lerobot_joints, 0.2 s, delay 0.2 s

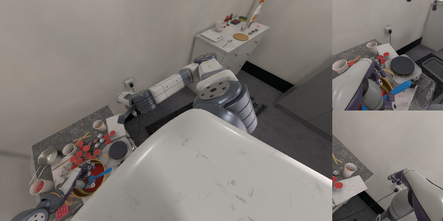R joints 47 60 -75 140 9 -80 81, 449 -189 274, 25 0 -97, 97 0 25, 96, tips 15 -12 123, 21 106 124, 4 106 125, -13 107 122, -28 104 102. L joints 28 61 -66 113 77 -28 11, 381 131 142, -29 -44 -85, -83 55 -1, 23, tips 17 -20 107, 17 -74 107, 6 -44 74, -10 -41 66, -22 -39 59. Torso joints 758. Base. Camera 91 -55 765, 32 -42 -85, -80 -60 0
{"right_j1.pos": 46.7, "right_j2.pos": 60.4, "right_j3.pos": -74.9, "right_j4.pos": 139.7, "right_j5.pos": 8.7, "right_j6.pos": -79.8, "right_j7.pos": 80.9, "right_grip.pos": 100, "right_thumb_x.pos": 15.0, "right_thumb_y.pos": -12.1, "right_thumb_z.pos": 123.1, "right_index_x.pos": 21.1, "right_index_y.pos": 105.7, "right_index_z.pos": 124.2, "right_middle_x.pos": 4.0, "right_middle_y.pos": 106.4, "right_middle_z.pos": 125.3, "right_ring_x.pos": -12.5, "right_ring_y.pos": 106.7, "right_ring_z.pos": 121.6, "right_little_x.pos": -28.1, "right_little_y.pos": 104.4, "right_little_z.pos": 102.2, "left_j1.pos": 27.6, "left_j2.pos": 60.8, "left_j3.pos": -66.2, "left_j4.pos": 113.0, "left_j5.pos": 76.5, "left_j6.pos": -28.1, "left_j7.pos": 11.5, "left_grip.pos": 24, "left_thumb_x.pos": 16.8, "left_thumb_y.pos": -20.1, "left_thumb_z.pos": 106.7, "left_index_x.pos": 16.6, "left_index_y.pos": -73.5, "left_index_z.pos": 107.2, "left_middle_x.pos": 6.1, "left_middle_y.pos": -43.7, "left_middle_z.pos": 74.1, "left_ring_x.pos": -10.1, "left_ring_y.pos": -40.6, "left_ring_z.pos": 66.2, "left_little_x.pos": -21.7, "left_little_y.pos": -38.5, "left_little_z.pos": 59.5, "t1.pos": 757.6, "forward.pos": 0.0, "left.pos": 0.0, "turn_left.pos": 0.0}

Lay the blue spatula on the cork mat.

{"right_j1.pos": 46.7, "right_j2.pos": 60.4, "right_j3.pos": -74.9, "right_j4.pos": 139.6, "right_j5.pos": 8.7, "right_j6.pos": -79.7, "right_j7.pos": 81.0, "right_grip.pos": 100, "right_thumb_x.pos": 14.9, "right_thumb_y.pos": -12.0, "right_thumb_z.pos": 123.1, "right_index_x.pos": 21.1, "right_index_y.pos": 105.6, "right_index_z.pos": 124.3, "right_middle_x.pos": 3.9, "right_middle_y.pos": 106.3, "right_middle_z.pos": 125.3, "right_ring_x.pos": -12.6, "right_ring_y.pos": 106.7, "right_ring_z.pos": 121.6, "right_little_x.pos": -28.1, "right_little_y.pos": 104.3, "right_little_z.pos": 102.2, "left_j1.pos": 27.5, "left_j2.pos": 60.5, "left_j3.pos": -66.4, "left_j4.pos": 112.6, "left_j5.pos": 77.1, "left_j6.pos": -28.1, "left_j7.pos": 10.7, "left_grip.pos": 23, "left_thumb_x.pos": 16.8, "left_thumb_y.pos": -22.2, "left_thumb_z.pos": 105.7, "left_index_x.pos": 16.6, "left_index_y.pos": -72.5, "left_index_z.pos": 107.2, "left_middle_x.pos": 6.1, "left_middle_y.pos": -43.7, "left_middle_z.pos": 74.4, "left_ring_x.pos": -10.1, "left_ring_y.pos": -40.6, "left_ring_z.pos": 66.5, "left_little_x.pos": -21.4, "left_little_y.pos": -38.5, "left_little_z.pos": 59.5, "t1.pos": 757.6, "forward.pos": -0.1, "left.pos": -0.1, "turn_left.pos": 0.0}
